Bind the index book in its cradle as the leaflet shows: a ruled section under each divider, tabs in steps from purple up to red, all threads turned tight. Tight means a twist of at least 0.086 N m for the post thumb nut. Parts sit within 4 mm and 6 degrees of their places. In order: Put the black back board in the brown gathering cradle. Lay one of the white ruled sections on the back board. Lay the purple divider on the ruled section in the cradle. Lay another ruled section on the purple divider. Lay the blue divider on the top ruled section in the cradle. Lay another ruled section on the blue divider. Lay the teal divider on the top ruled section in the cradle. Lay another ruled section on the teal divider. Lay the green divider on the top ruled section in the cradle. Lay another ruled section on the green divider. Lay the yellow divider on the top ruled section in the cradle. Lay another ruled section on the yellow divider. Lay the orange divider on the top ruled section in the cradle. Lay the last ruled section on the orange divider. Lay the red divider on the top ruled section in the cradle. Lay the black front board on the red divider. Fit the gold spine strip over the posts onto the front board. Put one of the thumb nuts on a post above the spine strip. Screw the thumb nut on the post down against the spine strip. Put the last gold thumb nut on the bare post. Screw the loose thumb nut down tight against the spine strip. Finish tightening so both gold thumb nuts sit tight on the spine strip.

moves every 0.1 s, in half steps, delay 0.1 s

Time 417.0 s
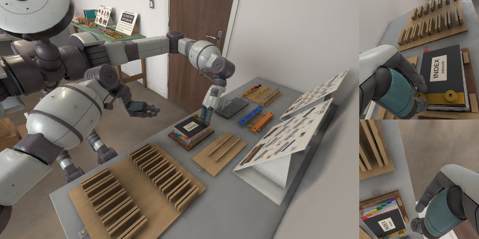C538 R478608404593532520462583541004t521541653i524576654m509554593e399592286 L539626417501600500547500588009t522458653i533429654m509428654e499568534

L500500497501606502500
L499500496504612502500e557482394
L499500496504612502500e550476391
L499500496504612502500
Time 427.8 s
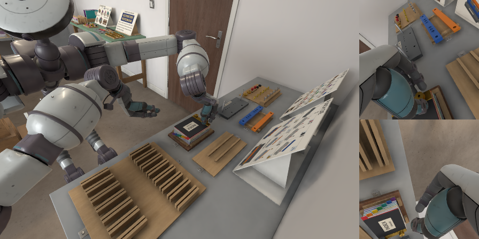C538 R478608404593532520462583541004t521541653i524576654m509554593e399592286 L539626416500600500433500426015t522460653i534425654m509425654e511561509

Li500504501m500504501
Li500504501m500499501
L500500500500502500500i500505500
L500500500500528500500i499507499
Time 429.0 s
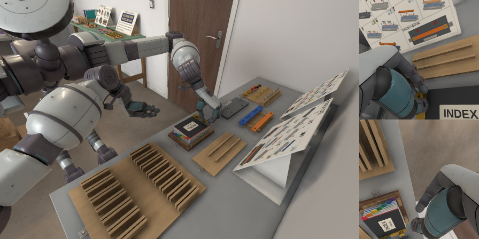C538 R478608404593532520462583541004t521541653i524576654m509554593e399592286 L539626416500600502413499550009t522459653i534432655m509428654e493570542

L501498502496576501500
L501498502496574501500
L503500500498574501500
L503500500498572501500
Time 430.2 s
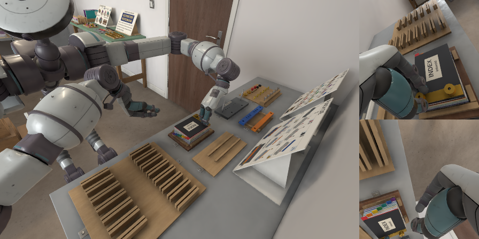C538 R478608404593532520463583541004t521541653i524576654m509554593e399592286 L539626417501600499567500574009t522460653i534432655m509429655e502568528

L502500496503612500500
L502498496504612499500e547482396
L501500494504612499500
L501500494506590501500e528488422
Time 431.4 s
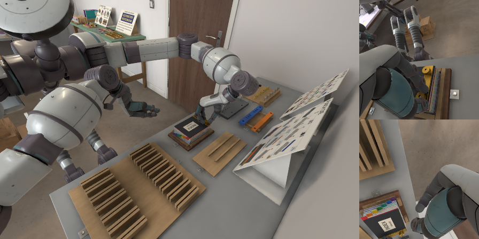C538 R478608404593532520462583541004t521541653i524576654m509554593e399592286 L539626416500600500598500478010t523460653i535431656m509428655e514564502

L499498498499452498500t500501499i499499499m500499499e490498534
L500500500499412498500t500501500m500499500
L500498500497394500500t500505500i500496500m500495500
L501498502496388501500t499507500i500491499m500493500e457514602
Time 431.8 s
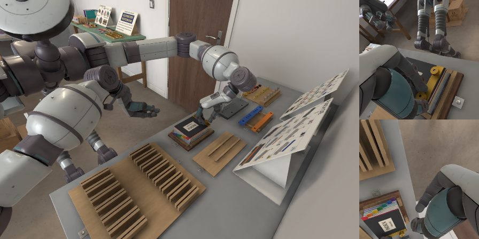C538 R478608404593532520462583541004t521541653i524576654m509554593e399592286 L539626416501600501597499522014t523462653i534429655m509427655e511564509

L500498500496388501500t499505500i500489499
L498498501497390500500t499501500i499494499
L498500501497398500500t499498500i499499500
L501500502494406499500t499497500e447516581
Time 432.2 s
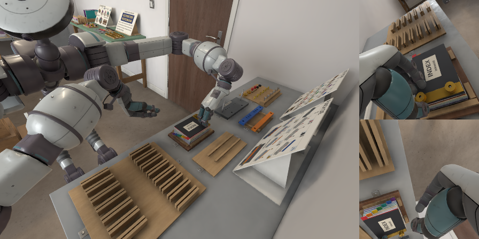C538 R478608404593532520462583541004t521541653i524576654m509554593e399592286 L539626416500600503550498587027t522467653i534419654m509420654e502567529

L500500500494414499500t500497500
L498498501496422498500t500498500
L498498501496428498500
L499498498496428498500
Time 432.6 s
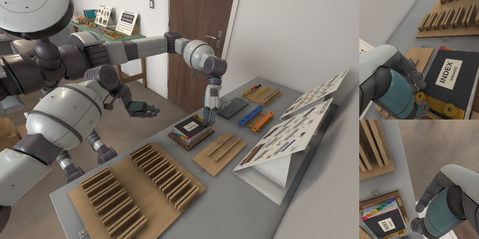C538 R478608404593532520462583541004t521541653i524576654m509554593e399592286 L539625416499600501483499599023t522464653i533420654m509420654e491571544

L500500500499428498500
L500500500499428498500
L500498500499428498500
L499498498500426497500
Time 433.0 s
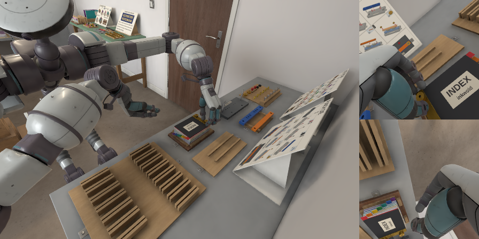C538 R478608404593532520462583541004t521541653i524576654m509554593e399592286 L539625416499600500435499576023t522464653i533420654m509420654e489572546

Re502500499 L499500498500424497500e522484475
L499500498500420497500
L502498499500410497500
L500498497503406498500
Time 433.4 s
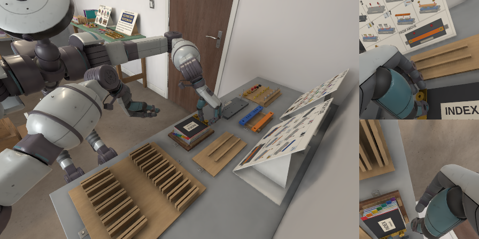C538 R478607404593532520462583541004t521541653i524576654m509554593e399592286 L539625416499600499403499525023t522464653i533420654m509420654e495568539

L500500497504402499500e562464405
L500500497503398498500e561460393
L500500497504394499500
L499500498504394499500m500501500e551476388
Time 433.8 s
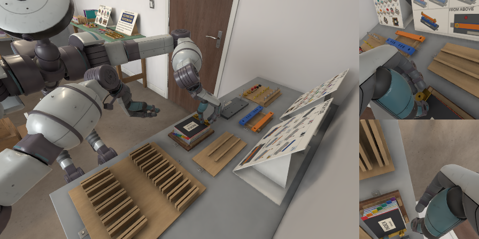C538 R478608404593532520462583541004t521541653i524576654m509554593e399592286 L539625416500600498412499452023t522464653i533420654m509420654e507562518

L499500498504428499500t500496500i500503500m500505500
L502500499504470499500
Lt500496500i500504500m500505500
L498500501503502500500t500496500i500504500m500505500
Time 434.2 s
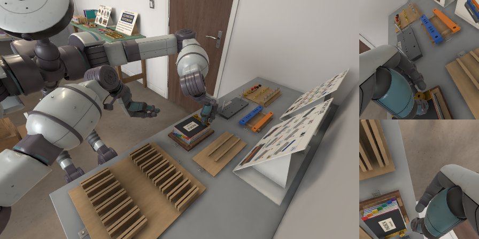C538 R478608404593532520462583541004t521541653i524576654m509554593e399592286 L539626416500600499433500426016t522460653i533423654m509425655e511560509

Lt500501500m500505500
L500500500500498500500i500504500m500501500
L500500500500500500500i500504500
L500502500500508500500i500504500
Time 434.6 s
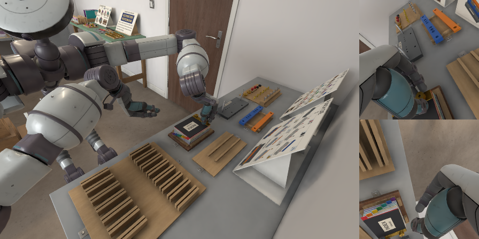C538 R478608404593532520462583541004t521541653i524576654m509554593e399592286 L539626416500600500432500426013t522461653i534428654m509427655e511560509

L500502500500544500500t500499500i500499500m500502499
L500500500500584500500t500493498i499502499m499505498e465506579
L500498500500604500500t501487496i499504498m499507497
L498498501498608501500t501483495i499507498m499509497
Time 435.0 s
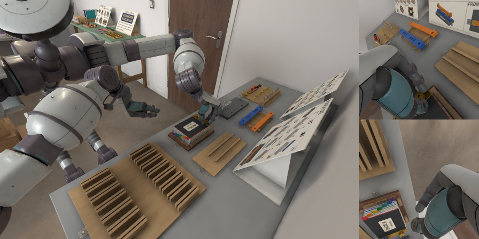C538 R478608404593532520462583541004t521541653i524576654m509554593e399592286 L539626416499600501405500470010t522459653i533429654m509428654e505562522

L500500500497602500500i499507498
L501498502497596500500m500508497e438530593
L501498502497592500500
L500500500496584501500
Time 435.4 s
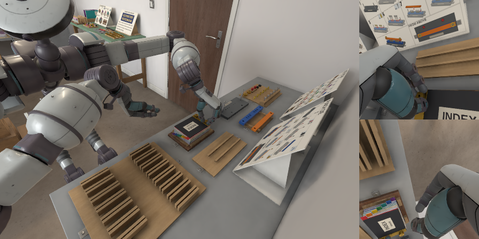C538 R478607404593532520463583541004t521541653i524576654m509554593e399592286 L539626416500600502409499542008t522458653i533430654m509429654e494569540

L500500500496578501500
L503498500496576501500
L502498499497574502500
L502500499497572502500
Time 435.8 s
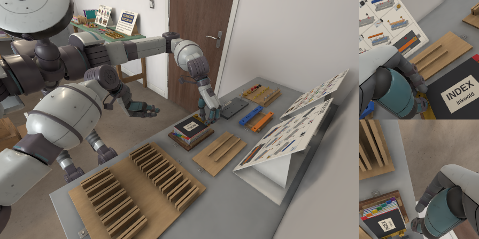C538 R478608404593532520462583541004t521541653i524576654m509554593e399592286 L539626416501600501441499581008t522458653i533430654m509429654e489572546

L502500499498572501500
L502500499498572501500
Re501500502 L502500499500570503500e523486474
L502500499500572503500
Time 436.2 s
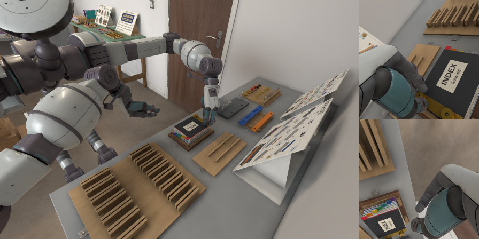C538 R478608404593532520462583541004t521541653i524576654m509554593e399592286 L539626416501600500497500600008t522458653i533430654m509429654e492571543

L502500499500580503500
L500500497501584502500e546482440
L500500497501592502500
L500500497501604502500e559478407
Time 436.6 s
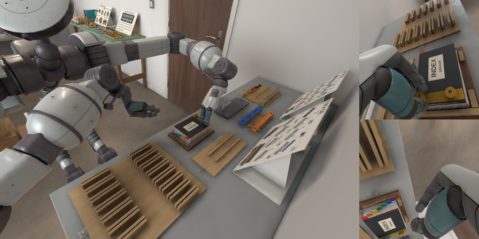C538 R478607404593532520463583541004t521541653i524576654m509554593e399592286 L539626416501600499556500583008t522458653i533430654m509429654e500568531

L500500497503610500500
L500498497503612500500e554478393
L500500497504612502500
L499500496504610499500t499485495e537484403
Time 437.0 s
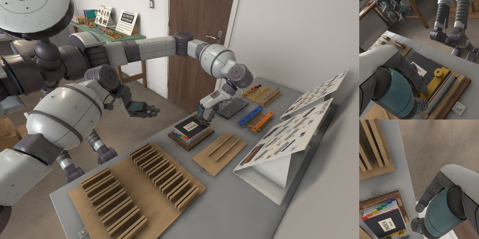C538 R478608404593532520462583541004t521541653i524576654m509554593e399592286 L539626416500600498599500514008t523458653i533430654m509429654e511564511

L499498496504578499500
L499498496504534499500
L499500498
hold
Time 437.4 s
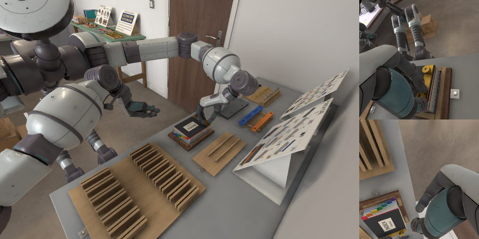C538 R478608404593532520462583541004t521541653i524576654m509554593e399592286 L539626416500600499598500479008t523458653i533429654m509429654e514563503

hold
hold
L499496498500502500500t499490497i499504498m499505498
L499496498500504500500t500498500i500501500m500501500
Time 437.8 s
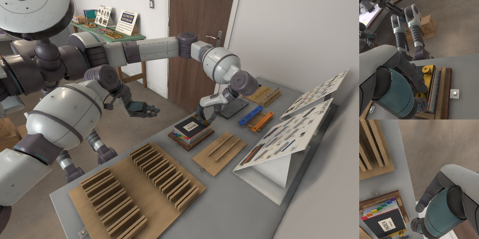C538 R478608404593532520462583541004t521541653i524576654m509554593e399592286 L539626416500600500598500479008t523458653i533429654m509429654e514563502

L499496498500502500500t500501500i500499500m500499500
L499496498500492500500
L499498498500456500500t500501500i500499500
L500500500500422500500m500499500e482504557
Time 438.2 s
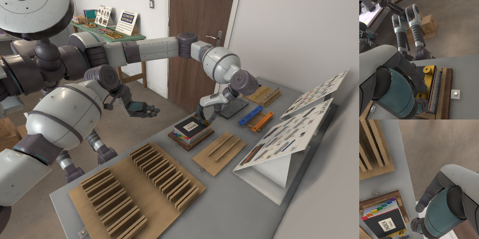C538 R478608404593532520462583541004t521541653i524576654m509554593e399592286 L539625416500600500599500484012t523460653i534427655m509428654e514563502

L500500503498406501500t500503500i500497500m500496500
L500498503497404500500t499505500i500493500m500492500
L501500502497402500500t499505500e458514593
L500500500497402500500t499502500i500496500m500496500
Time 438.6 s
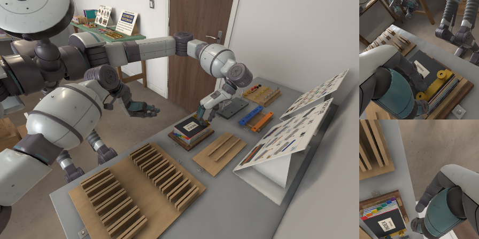C538 R478608404593532520462583541004t521541653i524576654m509554593e399592286 L539626416500600502581499559023t522465653i534421655m509422654e506566521

L498498501497402500500t499499500
L500500503496404501500
L501498502494412499500
L500500500496418498500t500499500
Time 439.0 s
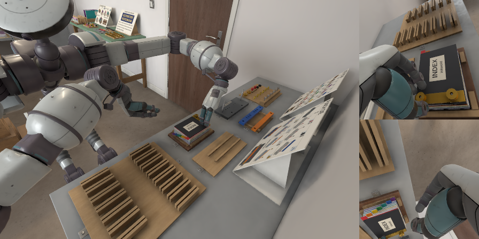C538 R478608404593532520462583541004t521541653i524576654m509554593e399592286 L539625416499600502524499597023t521464653i534420655m509421654e496569538

L498500501496438498500t500496500i500503500m500503500
L498502501496468498500t500495500i500505500m500505500
Lt500495500i500505500m500505500
Lt500498500i500505500m500505500
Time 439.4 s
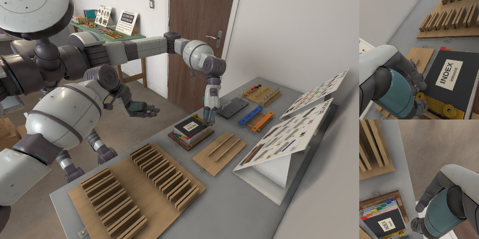C538 R478608404593532520462583541004t521541653i524576654m509554593e399592286 L539626416500600500494500600015t521461653i534425655m509425654e491571543

Lt500501500i500505500m500505500
Li500505500m500505500
Li500506500m500505500
L500500500500502500500i500506500m500500499
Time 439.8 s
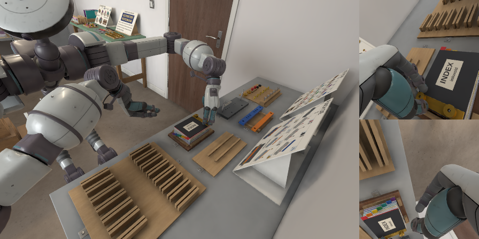C538 R478608404593532520462583541004t521541653i524576654m509554593e399592286 L539626416500600500495500600012t521462654i534430655m509429655e491571543

Re501500502 L500502500500520500500t500494499i499502499m500502499e509490489
L500502500500550500500t501487497i499503498m499505498
L501500502500572500500t502482495i498505497m499508497
L502502499501584502500t501482494i498508496m499508496
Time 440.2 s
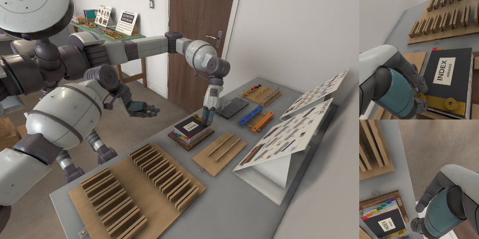C538 R478608404593532520462583541004t521541653i524576654m509554593e399592286 L539626416501600499527500596008t523459653i534430655m508430655e495569539

L500500497503594500500t500484495e555480422
L500500497503598500500i498509497
Re501500502 L500500497503598500500e552478407
L499500498503598500500t499485495
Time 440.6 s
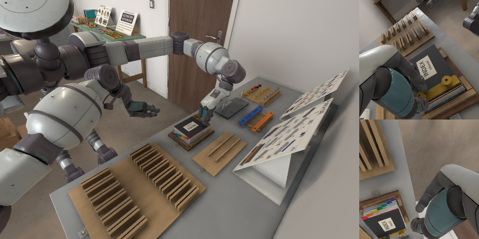C538 R478608404593532520462583541004t521541653i524576654m509554593e399592286 L539626416501600499583500556008t524458653i534429655m508431654e506566522

L499500498503598500500e543484406
L500500497506598501500
L500500497504590499500e529484420
L500500497504556499500t497484495
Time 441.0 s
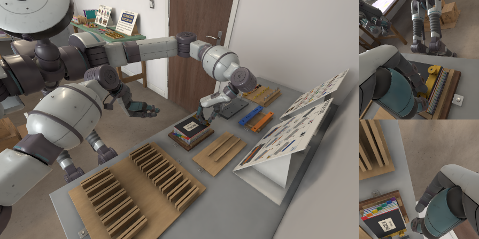C538 R478608404593532520462583541004t521541653i524576654m509554593e399592286 L539626416500600499599500488007t524458653i534430655m508432654e513563505

L499500498504522499500
hold
hold
Lt497488496i499508497m500504498
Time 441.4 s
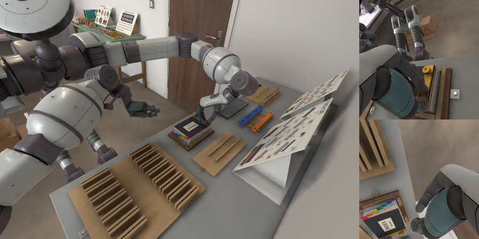C538 R478608404593532520462583541004t521541653i524576654m509554593e399592286 L539626416500600500598500479007t524458653i534430655m508432654e514562502

Lt499496499i500503499m500501499
Lt500501500i500499500m500499500
hold
Lt500501500i499499500m500499500
Li499499500m500499500
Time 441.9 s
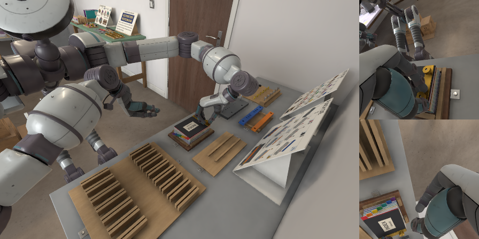C538 R478608404593532520462583541004t521541653i524576654m509554593e399592286 L539626416500600500598500479011t525461653i534428655m508430654e514562502

Lt499503500i500497500m500497500
Lt498507499i500491499m500490500
Lt497507499i500490499m500488500
Lt498503500i500494500m501493501
L500498500t499499501i500499501
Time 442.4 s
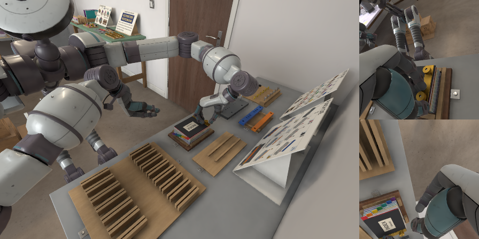C538 R478608404593532520462583541004t521541653i524576654m509554593e399592286 L539626416500600500598500479027t522467653i534419654m508420654e514562502

Lt499497500i500502500
L500498500500492500500t499497500
L498498501500458500500
L497500502499420498500e480508565
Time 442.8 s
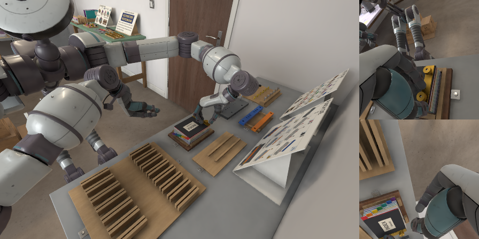C538 R478608404593532520462583541004t521541653i524576654m509554593e399592286 L539625416500600501599500485024t521464653i534420654m509420655e513563504

L497500502497402500500
L498498501497398500500
L500500500497398500500e457516594
L502500499496400501500
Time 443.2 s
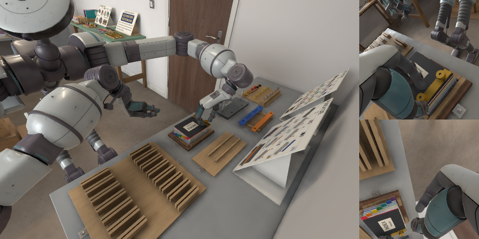C538 R478608404593532520462583541004t521541653i524576654m509554593e399592286 L538626416501600502584498554023t521464653i534420654m509420655e505565522

L502498499496400501500
L500500500496402501500
L500498500496412498500
L500500500496420498500
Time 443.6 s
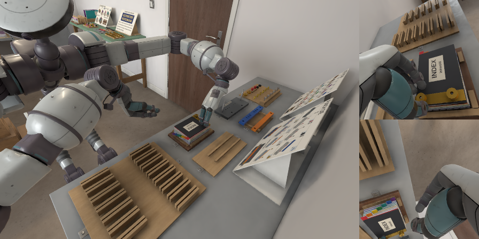C538 R478608404593532520462583541004t521541653i524576654m509554593e399592286 L539625416499600502526498596023t521464653i534420654m509420655e495569538

L500500500496434498500
L500498500496462498500
hold
hold
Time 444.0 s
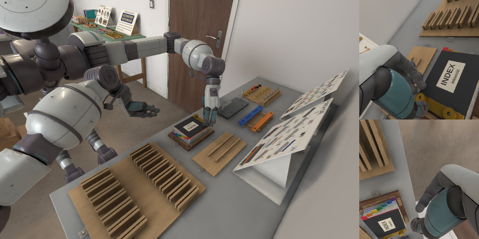C538 R478608404593532520462583541004t521541653i524576654m509554593e399592286 L539625416500600500488499599023t521464653i534420654m509420655e491571544

L500506500494500502500m500501500
L501508502488502504500t500497500i500503500m500505500
L502508503t500501500i500504500
L501506502497504502500i500504500m500505500
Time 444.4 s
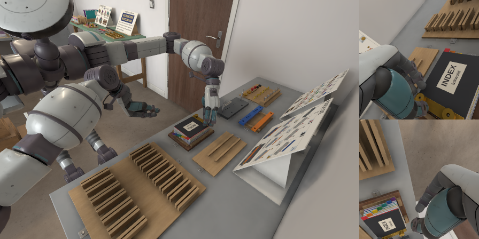C538 R478607404593532520462583541004t521541653i524576654m509554593e399592286 L539626416498600495488505599021t522463653i534422654m509422655e490572546

Li500504500m500506500
Li500504500
L500506500i500504500m500506499
Li500505500m500506499
